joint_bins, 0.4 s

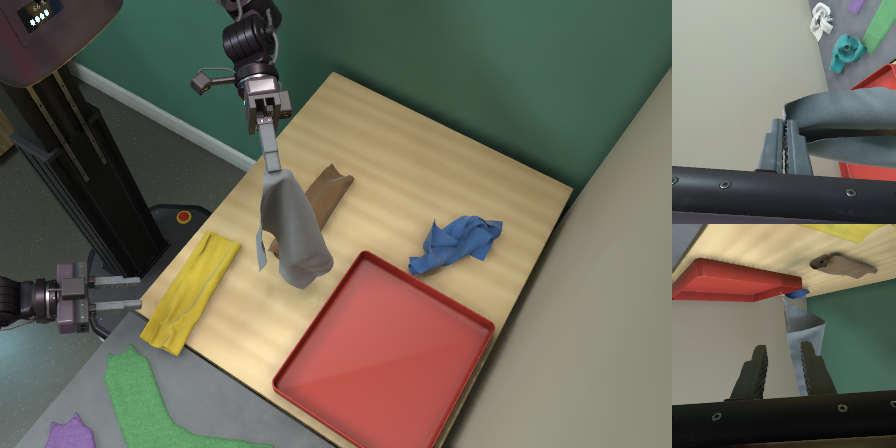R joints -42 21 17 101 -50 20 -2, 327 -221 983, 68 67 -31, -70 71 0, 32. L joints -7 23 -15 127 -35 -28 126, 476 13 1204, 67 -68 -31, -27 17 -95, 2. Torso joints 947. Base. Camera 817 -381 1957, -24 42 -88, 85 53 2

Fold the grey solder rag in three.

128 128 128 128 128 128 128 73 128 128 128 128 128 128 128 0 128 128 128 128
